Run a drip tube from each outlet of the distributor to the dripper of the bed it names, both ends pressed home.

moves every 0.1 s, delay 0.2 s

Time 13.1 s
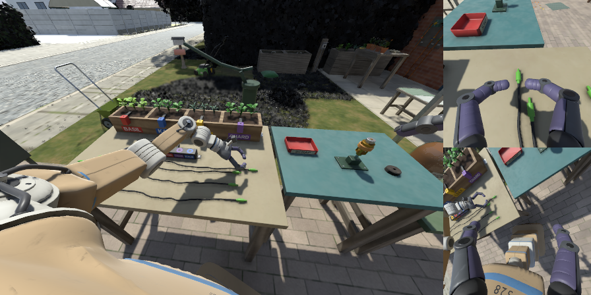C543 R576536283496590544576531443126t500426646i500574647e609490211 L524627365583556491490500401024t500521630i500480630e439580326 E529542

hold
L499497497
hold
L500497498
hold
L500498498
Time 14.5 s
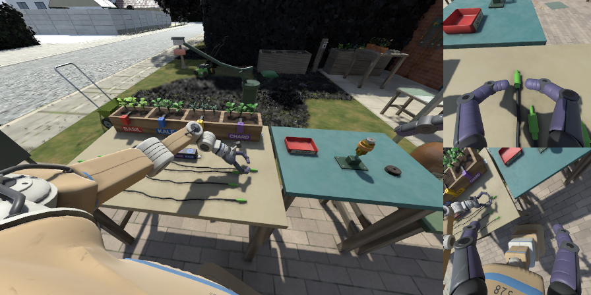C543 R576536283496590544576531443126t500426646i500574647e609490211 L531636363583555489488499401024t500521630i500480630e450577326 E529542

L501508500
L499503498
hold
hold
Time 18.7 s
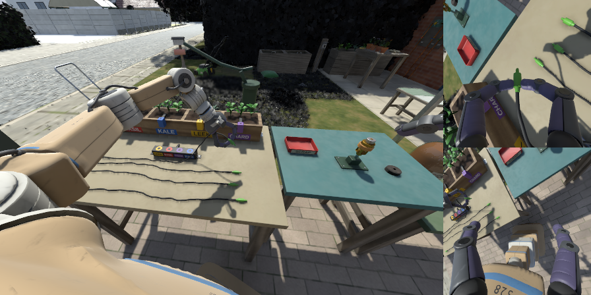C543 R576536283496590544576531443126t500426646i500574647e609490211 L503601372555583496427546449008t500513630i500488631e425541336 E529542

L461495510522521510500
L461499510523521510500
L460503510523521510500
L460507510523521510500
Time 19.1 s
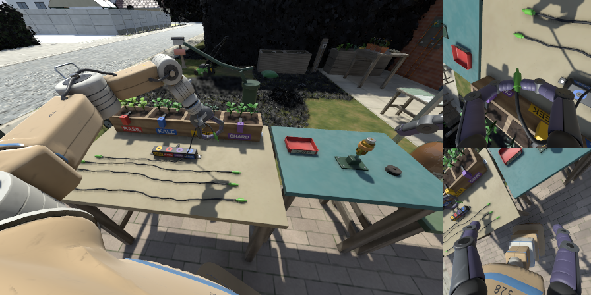C543 R576536283496590544576531443126t500426646i500574647e609490211 L486599378544589509411545489008t500513630i500488631e415536334 E529542

L463511509523520509500
L464516509524520509500t500487491i500521485
L467521508524521510500t500485490i500524482
L471527507522520510500t500482487i500527478
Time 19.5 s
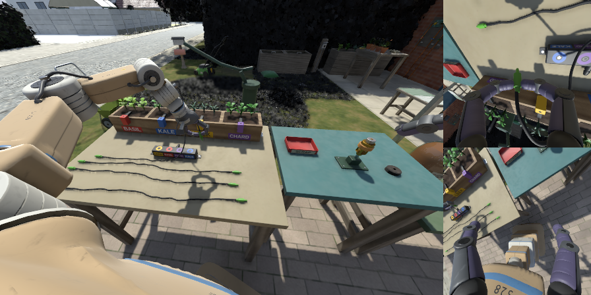C543 R576536283496590544576531444126t500426646i500574647e609490211 L470603383538589527409530529008t500513630i500488631e401539328 E529542

L478531505519517508500t500480485i500530474
L485532503515513505500t500478483i500533471
L492526501509507503500t500477482i500534468
L496516499
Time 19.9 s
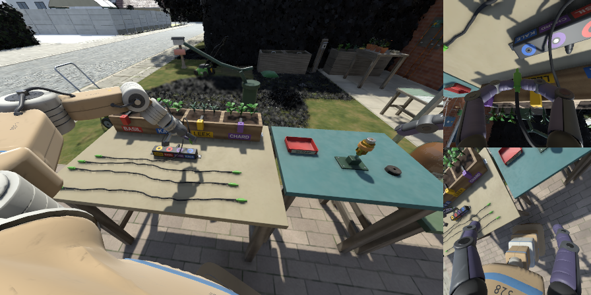C543 R576536283496590544576531443126t500426646i500574647e609490211 L459615386536583543419505558008t500513630i500488631e392545322 E529542

L499507499t500479483i500532471
Lt500482487i500529477
Lt500485490i500525482
Lt500489493i500520487
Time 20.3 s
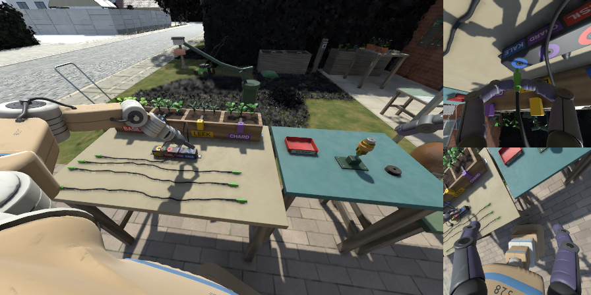C543 R576536283496590544576531443126t500426646i500574647e609490211 L457622387536581545421501561008t500513630i500488631e391547321 E529542

Li500519487
hold
L501498499
hold
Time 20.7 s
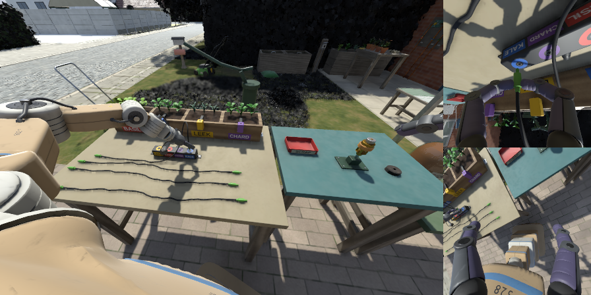C543 R576536283496590544576531443126t500426646i500574647e609490211 L457622387536581545421501561008t500513630i500488631e391547321 E529542

hold
L501498498
hold
hold
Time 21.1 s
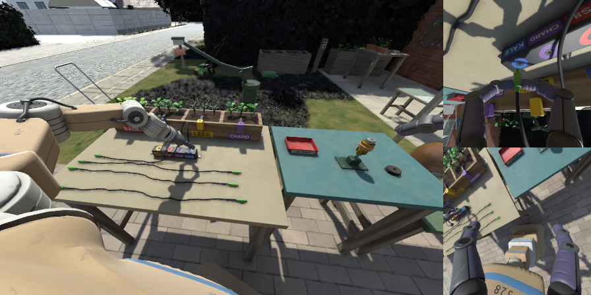C543 R576536283496590544576531443126t500426646i500574647e609490211 L457622387536581545421501561008t500513630i500488631e391547321 E529542

L500498499
hold
L499499500500501499500
L497502502500501498500
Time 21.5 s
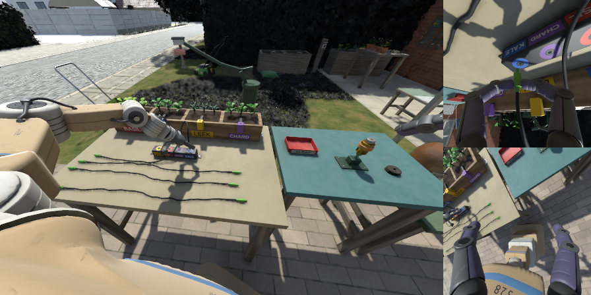C543 R576536283496590544576531443126t500426646i500574647e609490211 L457622387536581545421501561008t500513630i500488631e391547321 E529542

L497504502501500498500
L499504500
L500502499
L501502499500500500500
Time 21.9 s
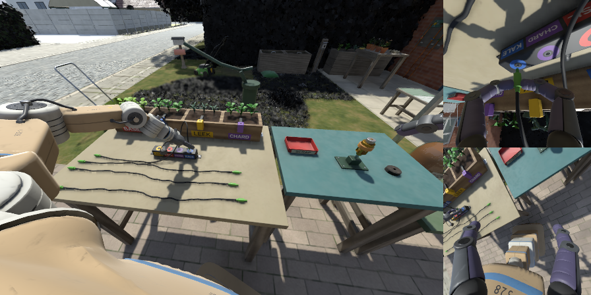C543 R576536283496590544576531443126t500426646i500574647e609490211 L456623388538580546421503561008t500513630i500488631e391548321 E529542

L501503499
L500504498
L500503498
Lt500488492i500521485
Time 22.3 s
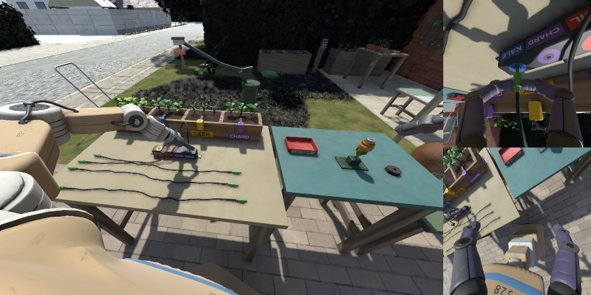C543 R576536283496590544576531443126t500426646i500574647e609490211 L457625388538580546421503561008t500513630i500488631e391548321 E529542

Lt500485490i500524482
Lt500483488i500527479
Lt500480486i500530475
L500501498t500478483i500533470
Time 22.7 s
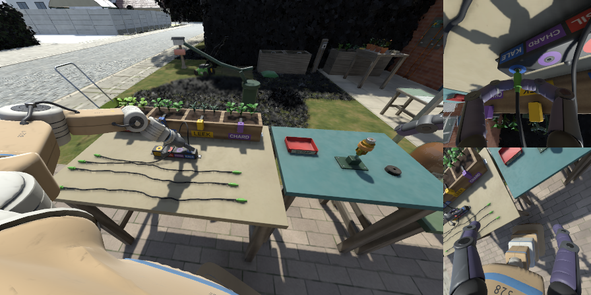C543 R576536283496590544576531443126t500426646i500574647e609490211 L457625388538580546421503561008t500513630i500488631e391548321 E529542

L500504498t500477482i500534468
L500506498
L500506498
L500506498
L500507498
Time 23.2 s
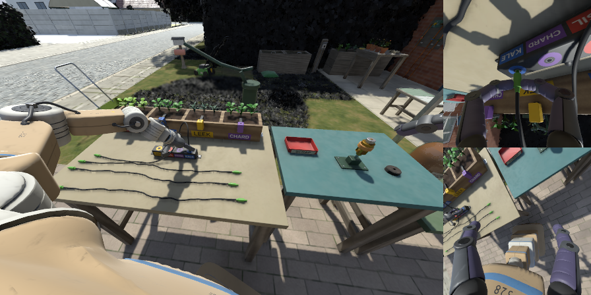C543 R576536283496590544576531444126t500426646i500574647e609490211 L457626388539580546421503561009t500513630i500488631e391549321 E529542

L500508498
L500509498
L500510498
L500511498
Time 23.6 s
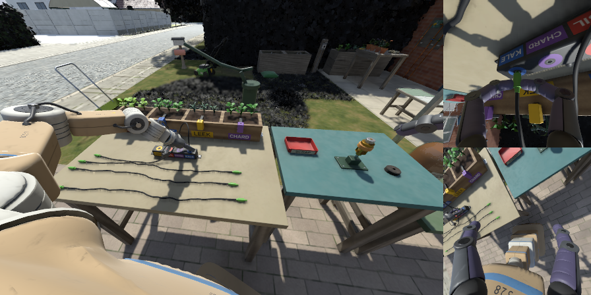C543 R576536283496590544576531444126t500426646i500574647e609490212 L457627389539580546421503561009t500513629i500488630e391549322 E529542

L499509497
L499508496
L499508497
L499509497
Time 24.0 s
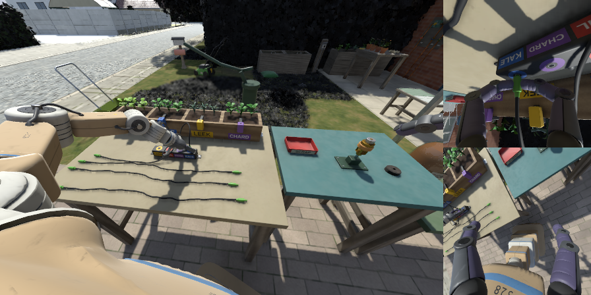C543 R576536283496590544576531443126t500426646i500574647e609490212 L457629389539580546421503561009t500513630i500488630e392550322 E529542

L499510497
hold
hold
L499506497t500483488i500527480
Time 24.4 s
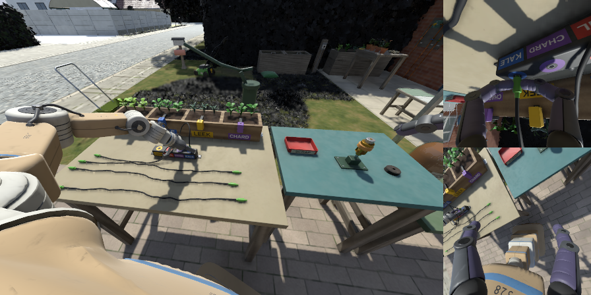C543 R576536283496590544576531444126t500426646i500574647e609490212 L457629389539580547421503561009t500513629i500488630e392550322 E529542

L499502497t500495497i500510496
L499500497t500501500i500499500
L499498497t500503500i500497500
Lt500505500i500494500
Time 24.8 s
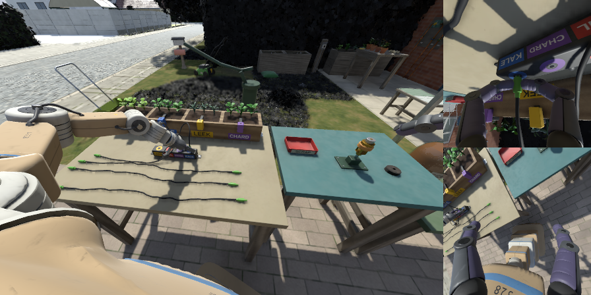C543 R576536283496590544576531443126t500426646i500574647e609490211 L457629388538580546421503561009t500514629i500488630e392550322 E529542

L500497498t500510501i500490500
L501494498t500506500i500493500
L501490499t500503500
L500487499i500499500
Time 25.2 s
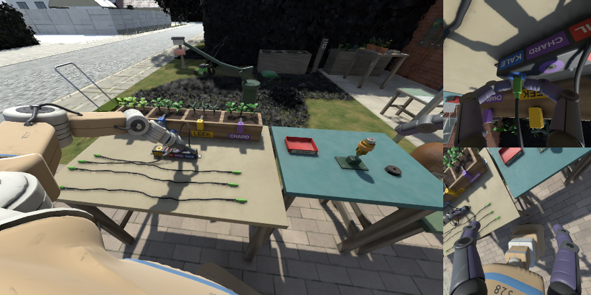C543 R576536283496590544576531443126t500426646i500574647e609490211 L457628388538580545421503561026t500522630i500480631e391550321 E529542

L500487499
L500491499
hold
hold
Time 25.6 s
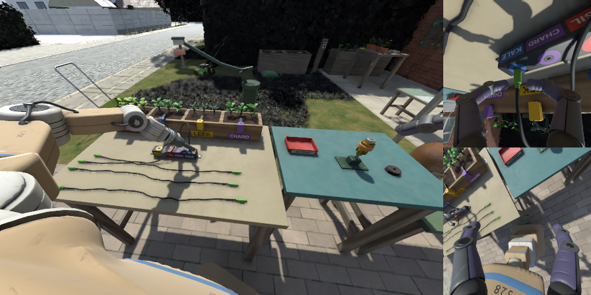C543 R576536283496590544576531443126t500426646i500574647e609490211 L456624388538580546421503561027t500522630i500479631e391548321 E529542

hold
L502500500t500498500i500503499
L503501500t500491496i500514493
L503501500t500496499i500505498
Lt500490496i500514493
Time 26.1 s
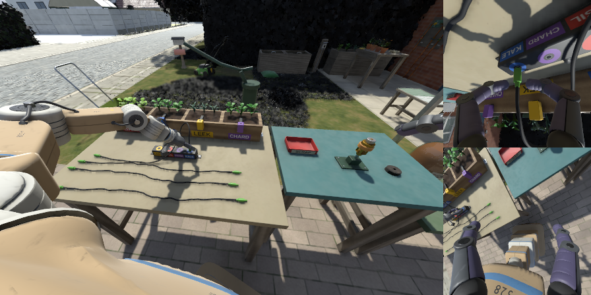C543 R576536283496590544576531443126t500426646i500574647e609490211 L457625388538580545421503561015t500517628i500486627e391548321 E529542

Lt500501501i500501502
Lt500503502i500494504
Lt500501501i500500502
Lt500489495i500516492
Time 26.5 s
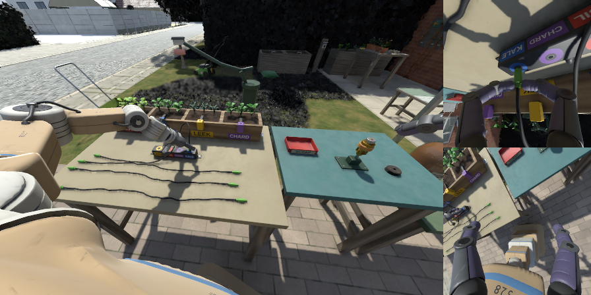C543 R576536283496590544576531443126t500426646i500574647e609490211 L457625388538580545421503561015t500517629i500486629e392549322 E529542

Lt500480487i500529478
Lt500499501i500500501
Lt500490495i500514492
Lt500482488i500525481
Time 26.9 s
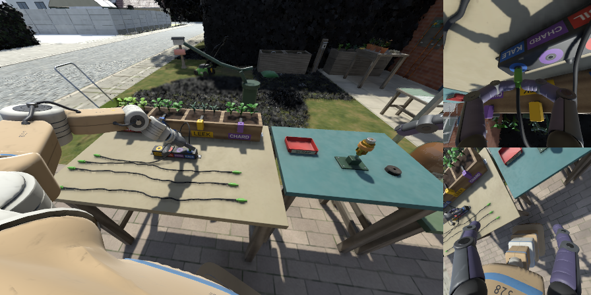C543 R576536283496590544576531443126t500426646i500574647e609490211 L457625388538580546421503561009t500514628i500489629e392549322 E529542

Lt500477483i500531473
L500499498502500497500
L499499497504500494500t500477483i500532472
L499499497504500495500t500477482i500533471
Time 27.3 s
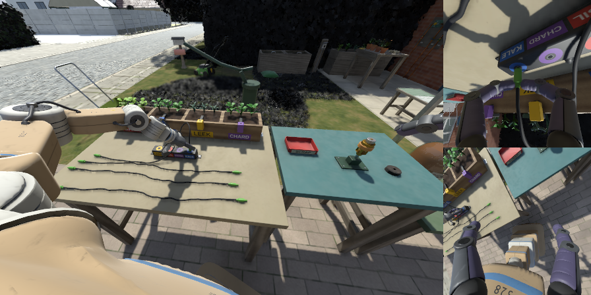C543 R576536283496590544576531443126t500426646i500574647e609490211 L457625388539579546421503561009t500514629i500489630e391549321 E529542

hold
hold
L501502498
L501505498
